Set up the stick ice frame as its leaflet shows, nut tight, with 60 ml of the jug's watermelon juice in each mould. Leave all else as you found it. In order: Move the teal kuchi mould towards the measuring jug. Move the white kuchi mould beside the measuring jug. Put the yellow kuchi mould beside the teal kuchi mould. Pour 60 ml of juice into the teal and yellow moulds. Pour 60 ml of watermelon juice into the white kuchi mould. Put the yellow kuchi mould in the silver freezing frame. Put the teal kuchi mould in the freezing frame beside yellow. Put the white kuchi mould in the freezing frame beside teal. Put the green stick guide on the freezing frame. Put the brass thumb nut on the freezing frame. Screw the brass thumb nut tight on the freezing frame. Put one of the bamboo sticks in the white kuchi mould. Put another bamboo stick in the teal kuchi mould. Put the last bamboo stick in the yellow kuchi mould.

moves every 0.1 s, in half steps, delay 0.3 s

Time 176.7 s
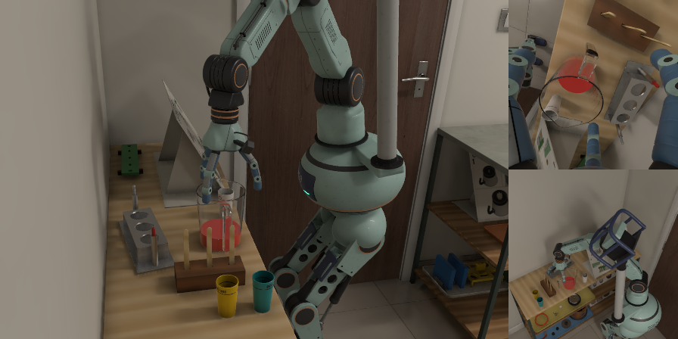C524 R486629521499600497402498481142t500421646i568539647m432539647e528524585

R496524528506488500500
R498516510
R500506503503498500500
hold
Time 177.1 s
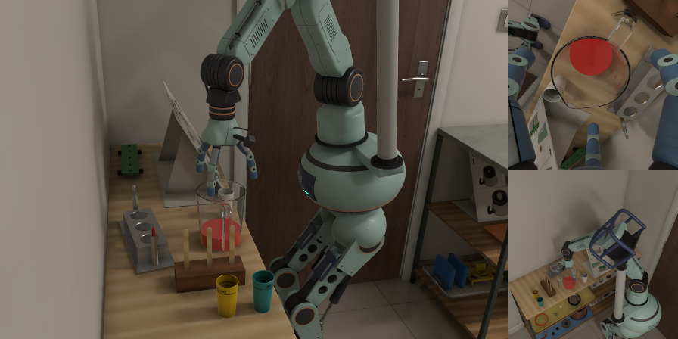C524 R485633531500600500404500471142t500421646i568539647m432539647e528521590

hold
R500520497t500506501i496498500m504498500
R500540497
R499548499t500505500i496498500
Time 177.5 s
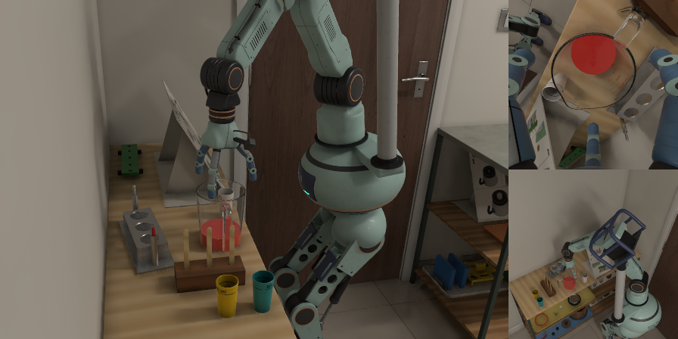C524 R485633532500600501405500470142t500421646i568539647m432539647e527522589

R499542501t500503500i497498500m503498500
R500524500i497498500m503498500
Rt500502500i497498500
R500500500t500502499i497498499m503498499
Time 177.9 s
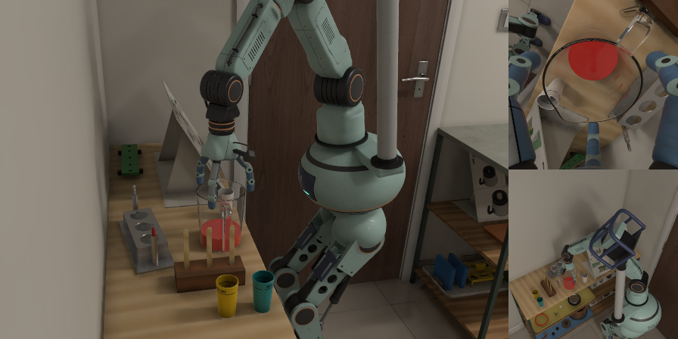C524 R484642531500600501404500470130t500427647i563536647m436537647e524525586

Rt500503499i497498499m503498499
Rt500503500i496498500m503498500
Rt500503500i495497500m504497500
Rt500503500i495497500m505497500
Rt500503500i499500500
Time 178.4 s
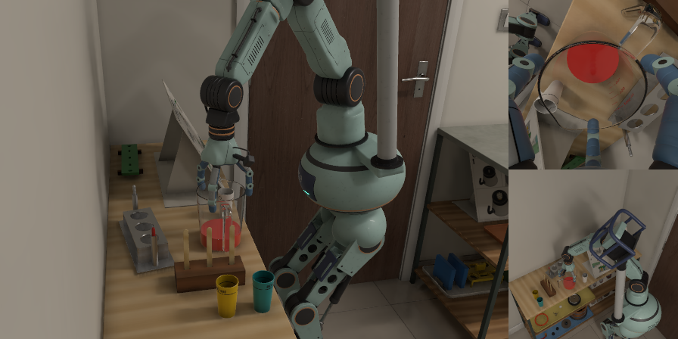C524 R484643531500600501404500470119t500431646i558533646m442534647e524525585

Rt500504500m500501500
R500498500t500505501i491495501m509495501
R501484499t500516501i475485499m524486500
R503468497499498499500t500528499i462478494m538478495
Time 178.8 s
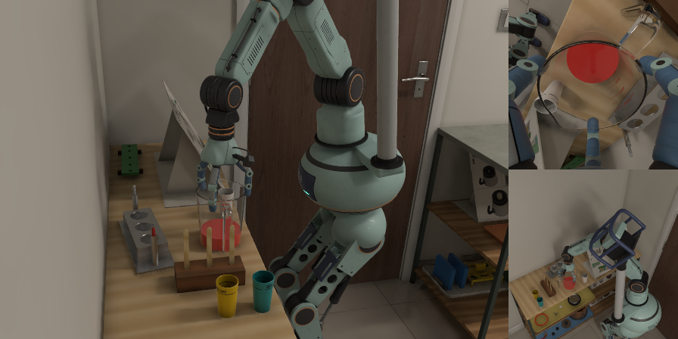C524 R484643531500600501404500470115t500434646i556532646m443533646e524525585

R514450492494498497500t500531499i460477493m541477494
R526438484492498497500m540478494
R543436473486498497500
R558440462480496497500t500530498
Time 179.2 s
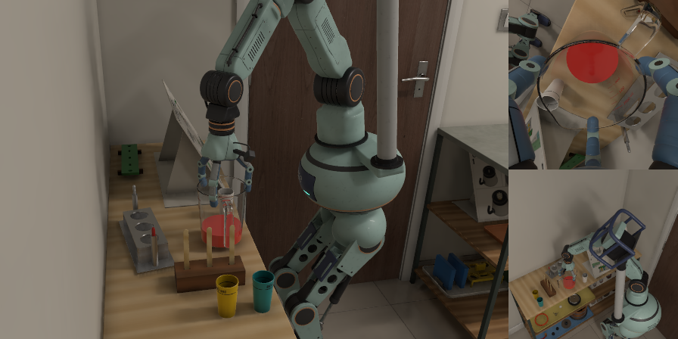C524 R486636530501600498405501469111t500436647i554531647m445532647e526523588

R565448455478496494500
R564456448476496492500
R560466438476494492500
R553474431476494492500
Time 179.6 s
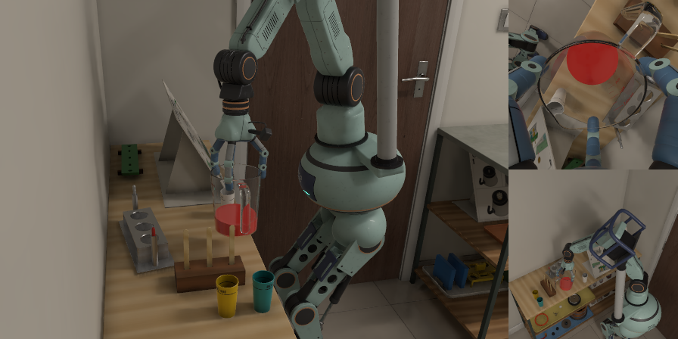C524 R497625522504599486405499467111t500436647i554532646m445532647e534517593

R547480422473494492500
R543488418475496491500
R538496415476496492500
R535498412476494492500
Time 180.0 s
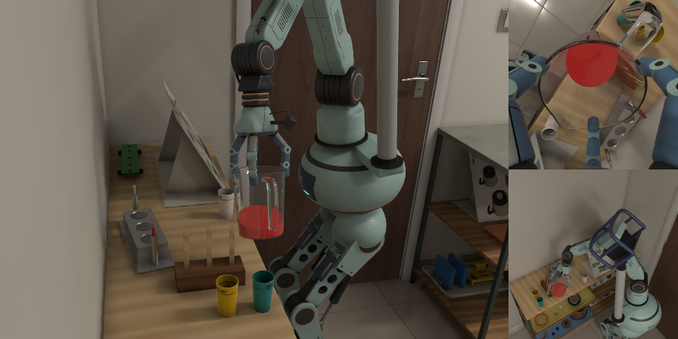C524 R509620507509595470407497464111t500436647i554532646m445532647e537516593

R535498415476494492500
R533500416476496492500
R533502413475496491500
R528508413475496491500
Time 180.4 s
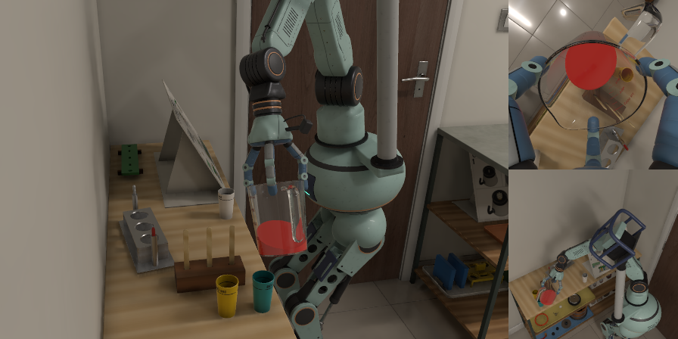C524 R518619485516587454408496461111t500436647i554532647m445532647e536520585

R518522414472494491500
R505536418471494489500
R483554433473496489500i461475493
R466566450475496491500
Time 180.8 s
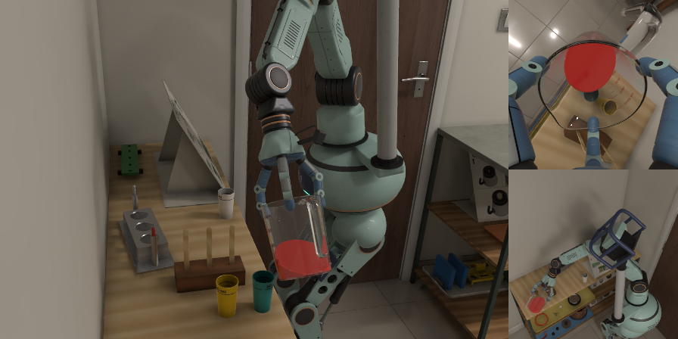C524 R523621469523578442409495458111t500436647i554532647m445532647e535527575

R461566465479496492500
R465558475483498494500
R478544485487498495500
R489532494
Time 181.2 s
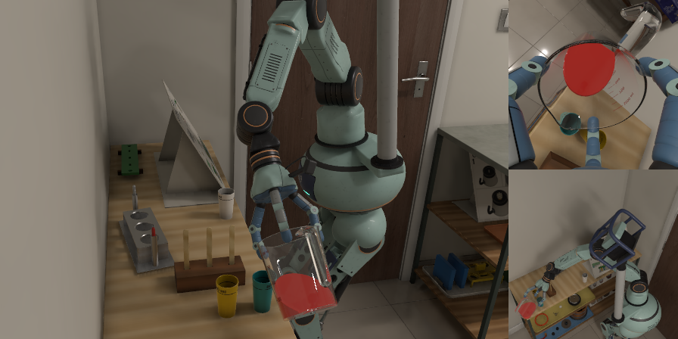C524 R518636456530565430411494456111t500436647i554532647m445532647e527540564

R496516498
R497504500
hold
hold
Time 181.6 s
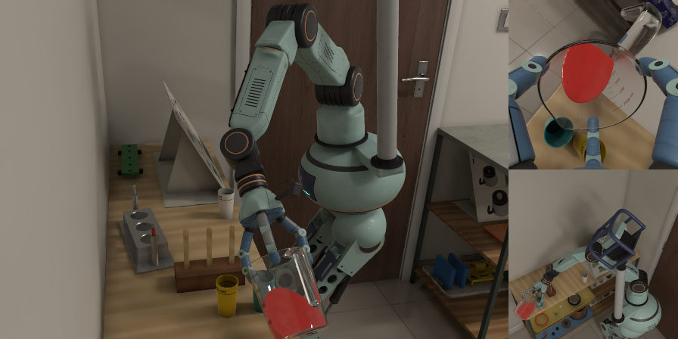C524 R516641454532562428411494455111t500436647i554532647m445532647e524547561

hold
R499498501496500498500
hold
hold
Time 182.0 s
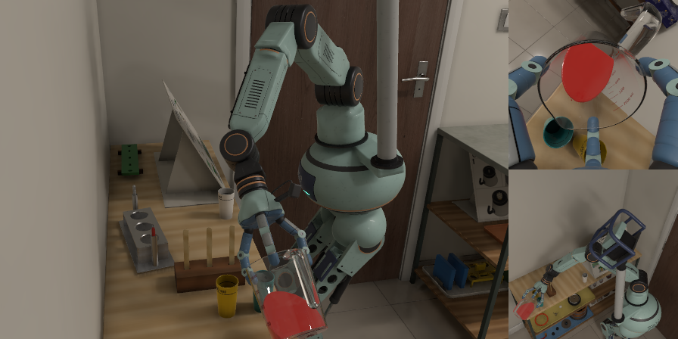C524 R516641454532562428411494455111t500436647i554532647m445532647e524547561

hold
hold
R501496501
hold
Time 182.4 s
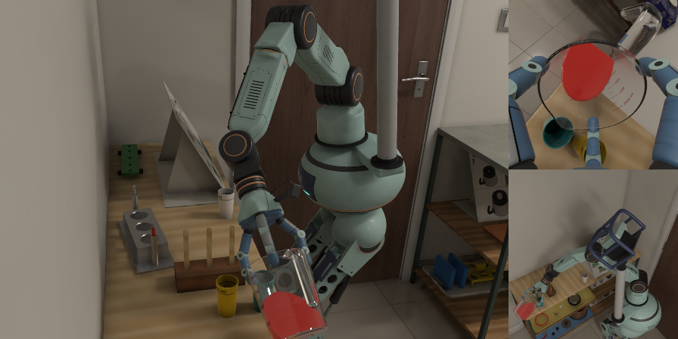C524 R516641454532561427411493455111t500436647i554532647m445532647e523547561

hold
hold
hold
hold
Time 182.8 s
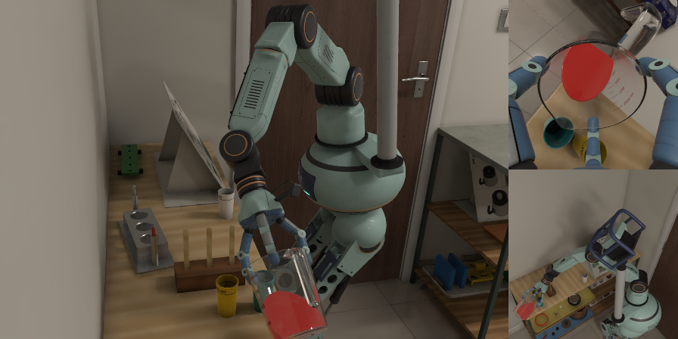C524 R516641454532561427411493455111t500436647i554532647m445532647e523547561

hold
hold
hold
R498498504492498497500i462474493
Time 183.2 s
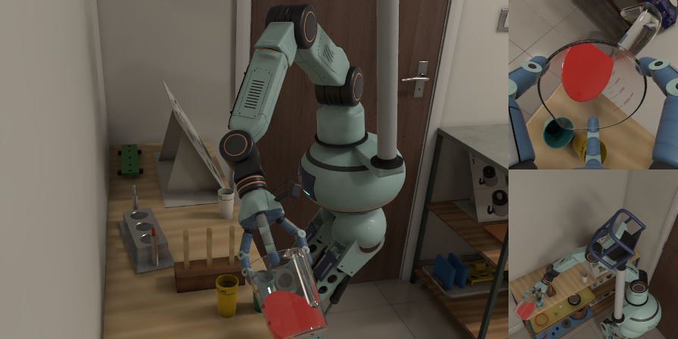C524 R516641454532561427411493455111t500436647i554532647m445532647e523547561

R496496507485498495500
R493496510480498494500
R496496510482500492500
R496498510483500491500
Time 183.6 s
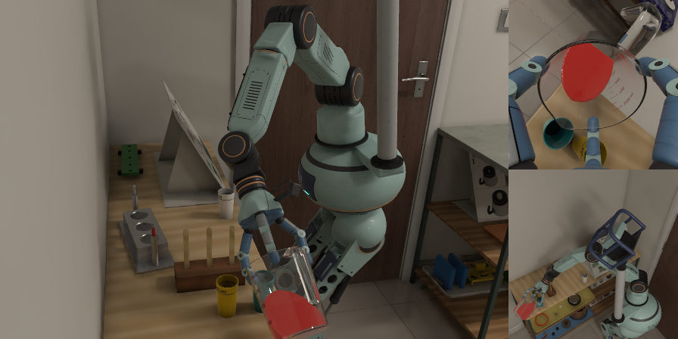C524 R515641455534555424411492455111t500436647i554531647m445532647e522548561

R496498510485500493500
R497498508487500495500
R498496504490500496500
R499498501
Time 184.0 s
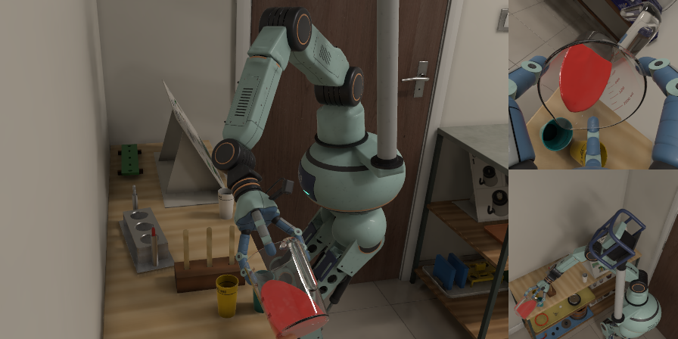C524 R515641457536546419411492456111t500436647i554531647m445532647e519549562

R499500501496500498500
hold
hold
hold
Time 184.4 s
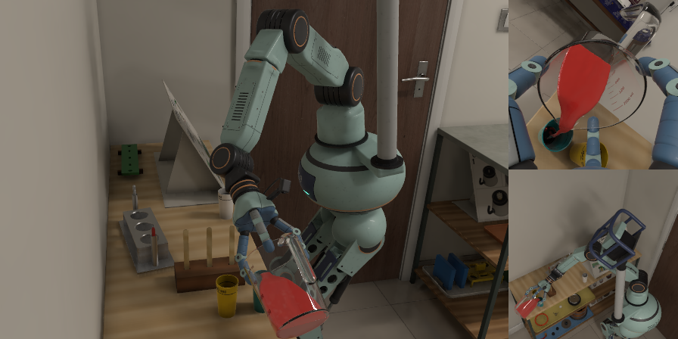C524 R514640457537542417411491456111t500436647i554531647m445532647e519550562

hold
hold
hold
hold
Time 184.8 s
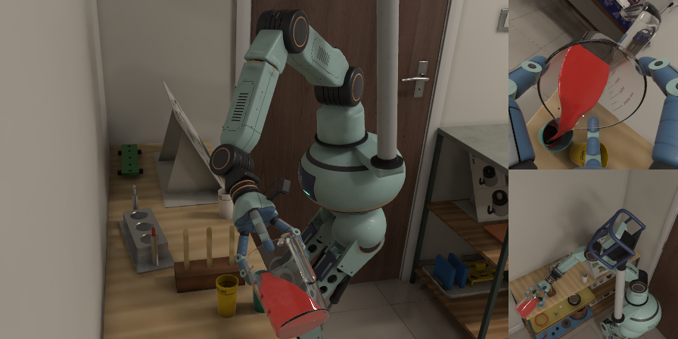C524 R514640457537542417411491456111t500436647i554531647m445532647e519550562

R500498503496500498500
hold
hold
hold
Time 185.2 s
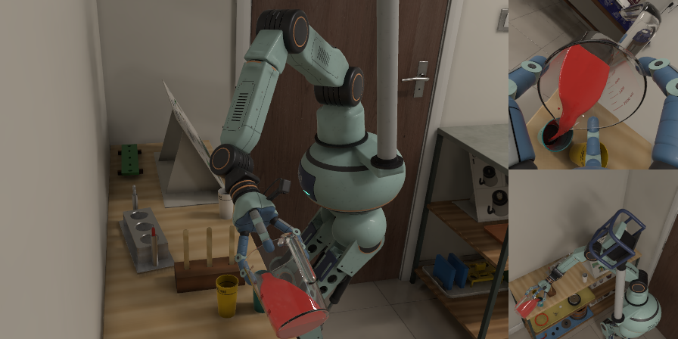C524 R514640457537541416410491456111t500436647i554531647m445532647e518550562

hold
hold
hold
R499496501
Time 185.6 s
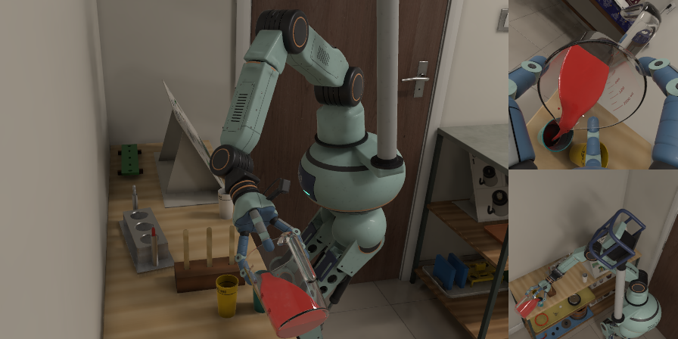C524 R514640457537541416410491456111t500436647i554531647m445532647e518550562

R499496501496500498500
hold
hold
hold
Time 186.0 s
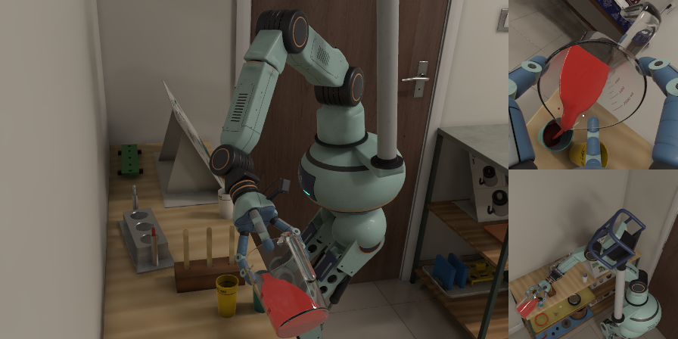C524 R514640457537540416410491456111t500436647i554531647m445532647e518550562

hold
hold
hold
hold
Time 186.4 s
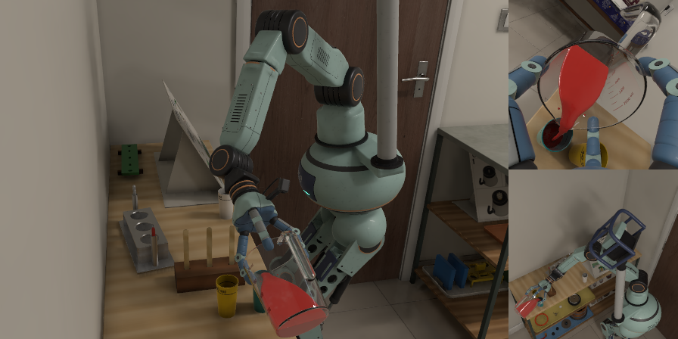C524 R514640457537540416410491456111t500436647i554531647m445532647e518550562

hold
hold
hold
hold
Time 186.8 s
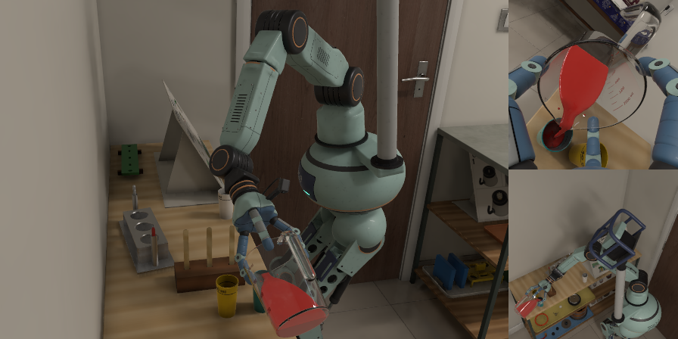C524 R514640457537540416410491456111t500436647i554531647m445532647e518550562

hold
hold
hold
hold
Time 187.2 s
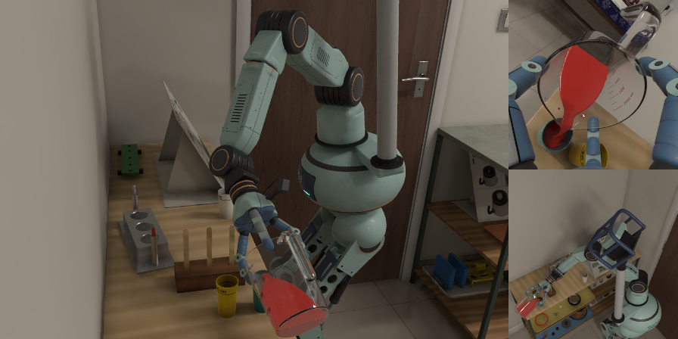C524 R514640457537540416410491456111t500436647i554531647m445532647e518550562

hold
R503500497504500502500
R504500493511500503500
R504498493514500506500
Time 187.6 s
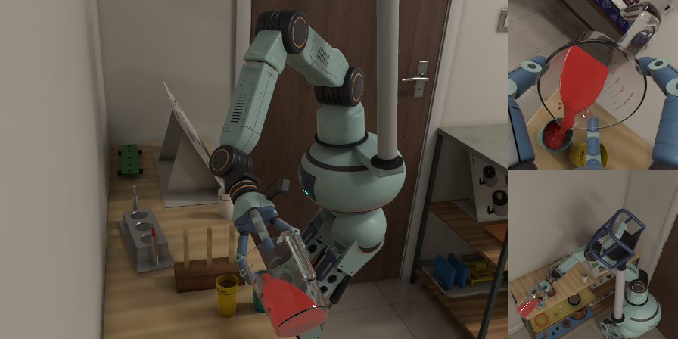C524 R514640457537540416410491456111t500436647i554531647m445532647e518550562

R502498493513500507500
R502496496
R501498499503500500500
hold
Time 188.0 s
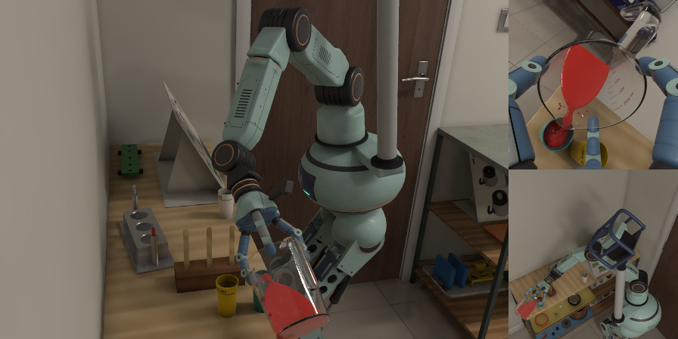C524 R515641456535550421411491455111t500436647i554531647m445532647e520549562

R499498501
hold
hold
hold
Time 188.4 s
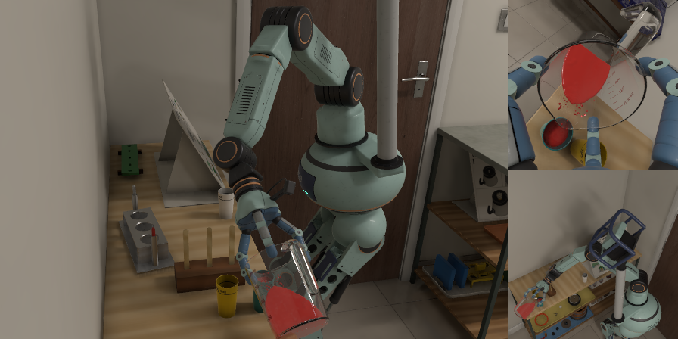C524 R515641456535551421411492455111t500436647i554531647m445532647e521548562

hold
hold
Ri463473493m540477494
hold
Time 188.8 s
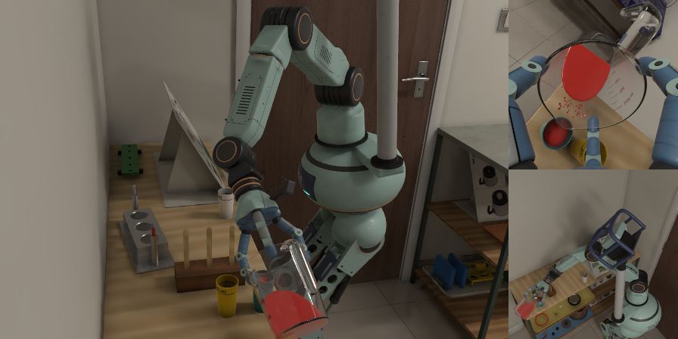C524 R515641456535551421411492455111t500436647i554531647m445532647e521548562

hold
hold
hold
hold
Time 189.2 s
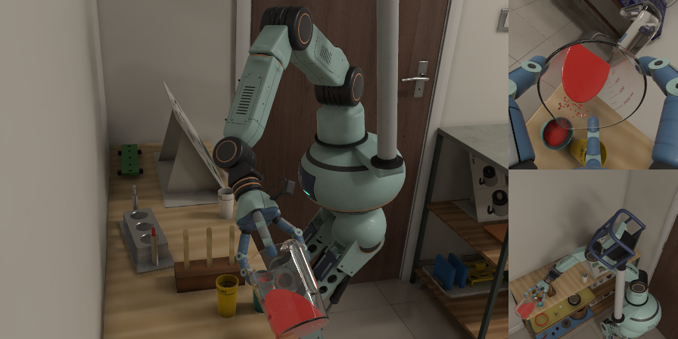C524 R515641456535551421411492455111t500435647i554531647m445532647e521548562

hold
hold
hold
R493488498497498500500
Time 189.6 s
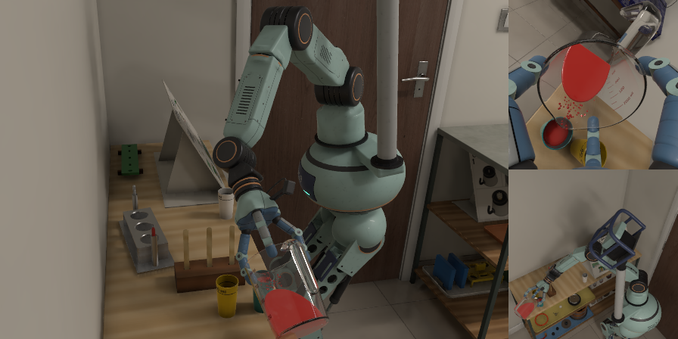C524 R515641456535551421411492455111t500435647i554531647m445532647e521548562

R482480495500494500500
R462482489501488501500
R447492484503484503500
R442500483504484502500
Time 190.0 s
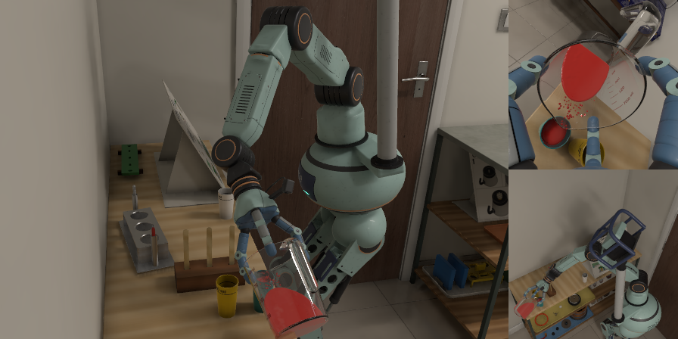C524 R512638455537552423413492452111t500435647i554530647m446531647e520548562

R447504484504484502500
R461510491501488501500i462475493m538477494
R477512497
R493508498
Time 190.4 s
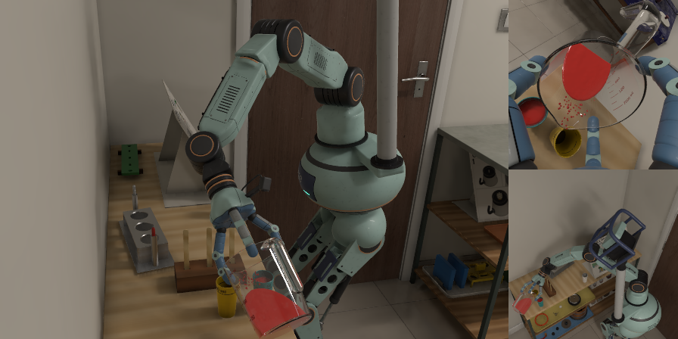C524 R502639452544555430419492442111t500435647i554530647m446532647e514559560

hold
R500498500
hold
hold
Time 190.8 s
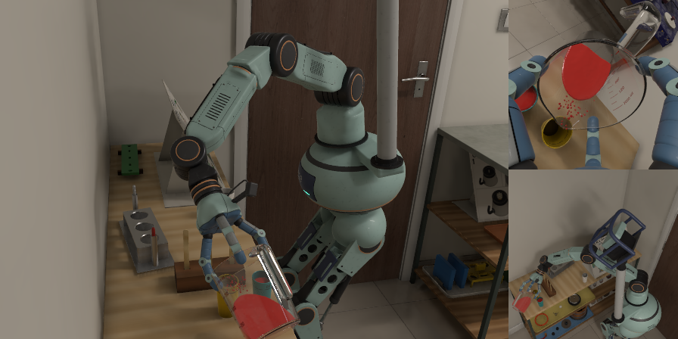C524 R499641452546556431420492441111t500435647i554531647m445531647e512563559

R499498501500498500500
hold
R500498500499500499500
hold
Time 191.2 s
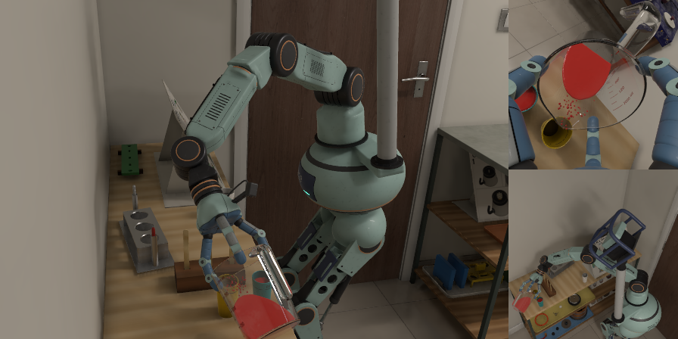C524 R499641452546556431420492440111t500435647i554531647m445531647e512563559

hold
hold
hold
hold
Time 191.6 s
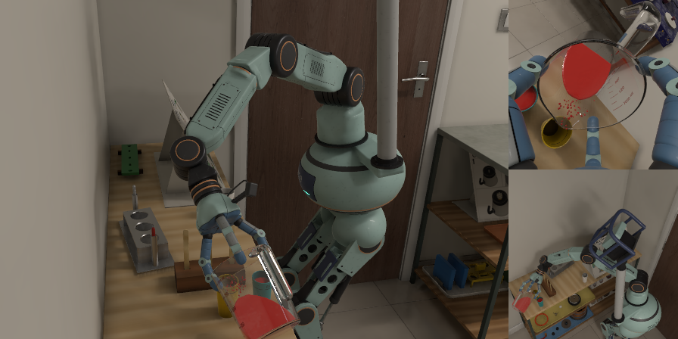C524 R499641452546556431420492440111t500435647i554531647m445531647e512563558

hold
hold
hold
R500498503493500496500
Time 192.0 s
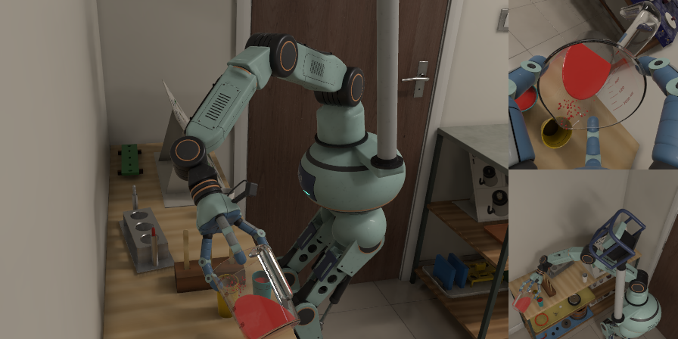C524 R499641452546556431420492440111t500435647i554531647m445531647e512563558

R498496504486498494500
R494498508483498491500
R493498510482500490500
R494498508483500488500
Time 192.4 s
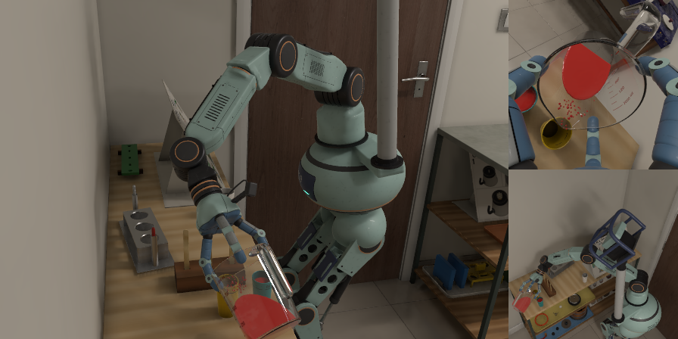C524 R499641452547552429420491440111t500435647i554531647m445531647e511564559

R496500507486500491500
R496500507489500494500
R497498506492500494500
hold
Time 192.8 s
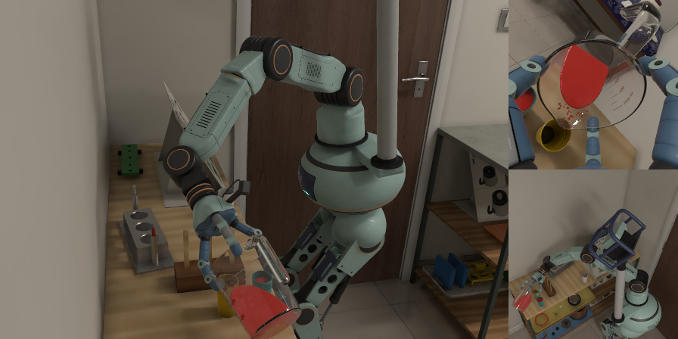C524 R498640454551541424420490441111t500435647i554531647m445531647e509566560

R500498500497500497500
R500498500
hold
hold
